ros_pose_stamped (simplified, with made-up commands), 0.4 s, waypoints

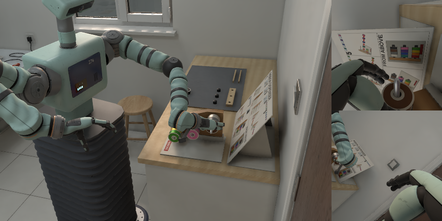R 398 -303 339, 35 36 -87, 61 61 50, 81, tips 13 -10 103, 18 89 104, 3 90 105. L 564 180 138, -15 78 -60, -96 -25 -9, 65, tips 13 0 104, 18 -78 106, 4 -78 105. Base. Camera 955 -863 875, -43 74 -51, 88 48 -5
right_pose: {position: {x: 0.3976, y: -0.3031, z: 0.3394}, orientation: {x: 0.371, y: 0.892, z: 0.240, w: 0.098}}
right_gripper: {position: 0.0806}
right_thumb: {thumb_x: 0.0127, thumb_y: -0.0104, thumb_z: 0.1033}
right_index: {index_x: 0.0178, index_y: 0.0890, index_z: 0.1043}
right_middle: {middle_x: 0.0034, middle_y: 0.0897, middle_z: 0.1053}
left_pose: {position: {x: 0.5638, y: 0.1803, z: 0.1377}, orientation: {x: -0.721, y: 0.531, z: 0.327, w: 0.303}}
left_gripper: {position: 0.0651}
left_thumb: {thumb_x: 0.0126, thumb_y: -0.0004, thumb_z: 0.1045}
left_index: {index_x: 0.0175, index_y: -0.0778, index_z: 0.1056}
left_middle: {middle_x: 0.0038, middle_y: -0.0784, middle_z: 0.1051}
base: {forward: 0.0000, left: 0.0000, turn_left: 0.000}

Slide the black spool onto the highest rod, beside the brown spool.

right_pose: {position: {x: 0.3976, y: -0.3039, z: 0.3391}, orientation: {x: 0.371, y: 0.892, z: 0.241, w: 0.098}}
right_thumb: {thumb_x: 0.0126, thumb_y: -0.0103, thumb_z: 0.1033}
right_middle: {middle_x: 0.0034, middle_y: 0.0896, middle_z: 0.1053}
left_pose: {position: {x: 0.5700, y: 0.1722, z: 0.1784}, orientation: {x: -0.748, y: 0.529, z: 0.291, w: 0.276}}
left_gripper: {position: 0.0653}
left_thumb: {thumb_x: 0.0126, thumb_y: -0.0001, thumb_z: 0.1045}
left_index: {index_x: 0.0174, index_y: -0.0777, index_z: 0.1056}
left_middle: {middle_x: 0.0038, middle_y: -0.0788, middle_z: 0.1051}
